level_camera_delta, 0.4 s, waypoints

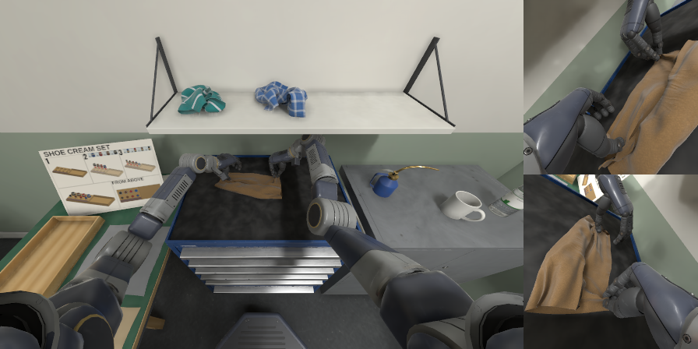R 63 569 550, -5 100 -4, -91 -3 41, 0, tips 14 39 125, 20 52 126, 3 47 125, -12 47 122, -27 49 109. L -128 566 558, 11 97 22, -57 24 -78, 50, tips 15 -15 124, 21 -79 125, 4 -79 126, -12 -80 121, -28 -82 109. Base. Head 0 46. Camera 1550, 0 72 70, 100 0 0

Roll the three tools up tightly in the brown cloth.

R498500504501496500500t502521492i499486494m501496498r500500500l500501500 L498500494500500500500t500501500i500501500m500500500r500500500l500500500 B499500500 E504497
